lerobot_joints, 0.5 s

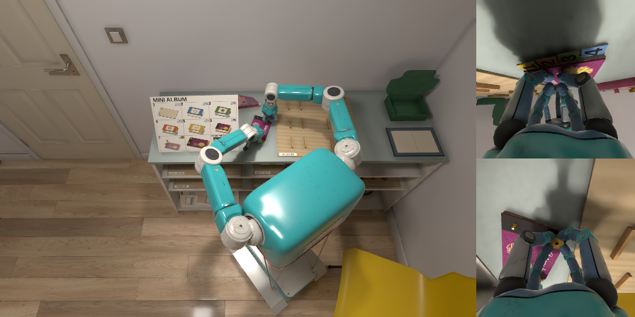R joints 74 55 -73 82 87 -82 -147, 537 -288 27, 0 -1 -100, -99 -17 0, 14, tips 0 -11 121, 14 0 121, 0 16 121, -14 0 121. L joints 96 9 -98 71 -95 28 152, 488 -183 29, 24 -59 -77, 51 75 -42, 12, tips 0 13 123, 13 0 123, 0 -12 123, -12 0 123. Torso joints 377. Base. Camera -200 444 1327, 42 -29 -86, -59 -81 -1
{"right_j1.pos": 74.5, "right_j2.pos": 54.5, "right_j3.pos": -73.1, "right_j4.pos": 82.1, "right_j5.pos": 87.0, "right_j6.pos": -82.2, "right_j7.pos": -147.2, "right_grip.pos": 11, "right_thumb_x.pos": 0.0, "right_thumb_y.pos": -11.4, "right_thumb_z.pos": 121.3, "right_index_x.pos": 13.9, "right_index_y.pos": 0.0, "right_index_z.pos": 120.7, "right_middle_x.pos": 0.0, "right_middle_y.pos": 16.1, "right_middle_z.pos": 121.5, "right_ring_x.pos": -13.6, "right_ring_y.pos": 0.0, "right_ring_z.pos": 121.1, "left_j1.pos": 96.2, "left_j2.pos": 8.8, "left_j3.pos": -97.8, "left_j4.pos": 70.5, "left_j5.pos": -94.7, "left_j6.pos": 28.4, "left_j7.pos": 151.6, "left_grip.pos": 9, "left_thumb_x.pos": 0.0, "left_thumb_y.pos": 12.7, "left_thumb_z.pos": 123.1, "left_index_x.pos": 12.8, "left_index_y.pos": 0.0, "left_index_z.pos": 123.1, "left_middle_x.pos": 0.0, "left_middle_y.pos": -12.3, "left_middle_z.pos": 122.9, "left_ring_x.pos": -12.3, "left_ring_y.pos": 0.0, "left_ring_z.pos": 122.8, "t1.pos": 376.7, "forward.pos": 0.0, "left.pos": 0.0, "turn_left.pos": 0.0}

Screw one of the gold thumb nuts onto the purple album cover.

{"right_j1.pos": 73.8, "right_j2.pos": 54.2, "right_j3.pos": -71.8, "right_j4.pos": 81.9, "right_j5.pos": 86.1, "right_j6.pos": -82.9, "right_j7.pos": -81.7, "right_grip.pos": 0, "right_thumb_x.pos": 0.0, "right_thumb_y.pos": 7.2, "right_thumb_z.pos": 109.2, "right_index_x.pos": -9.1, "right_index_y.pos": -2.0, "right_index_z.pos": 105.7, "right_middle_x.pos": 0.0, "right_middle_y.pos": -10.0, "right_middle_z.pos": 105.5, "right_ring_x.pos": 10.3, "right_ring_y.pos": -2.0, "right_ring_z.pos": 104.2, "left_j1.pos": 95.9, "left_j2.pos": 8.6, "left_j3.pos": -97.9, "left_j4.pos": 70.2, "left_j5.pos": -94.5, "left_j6.pos": 28.5, "left_j7.pos": 151.2, "left_grip.pos": 15, "left_thumb_x.pos": 0.0, "left_thumb_y.pos": 18.8, "left_thumb_z.pos": 125.4, "left_index_x.pos": 19.6, "left_index_y.pos": 0.0, "left_index_z.pos": 125.9, "left_middle_x.pos": 0.0, "left_middle_y.pos": -12.6, "left_middle_z.pos": 123.1, "left_ring_x.pos": -12.4, "left_ring_y.pos": 0.0, "left_ring_z.pos": 123.1, "t1.pos": 375.4, "forward.pos": -0.1, "left.pos": 0.0, "turn_left.pos": 0.0}
